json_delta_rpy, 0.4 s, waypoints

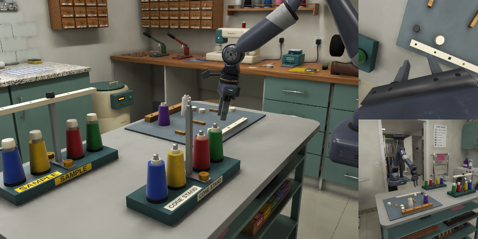R 540 163 912, 12 10 -99, 63 -77 0, 48. Base. Camera -32 1207 1274, 56 -77 -31, -81 -59 -1

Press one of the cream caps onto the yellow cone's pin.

{"arm": {"position": {"x": 63.9, "y": -45.0, "z": -34.9}, "rotation": {"roll": 1.4, "pitch": -2.1, "yaw": -10.3}}, "base": {"forward": 0.0, "left": -0.1, "turn_left": 0.0}}
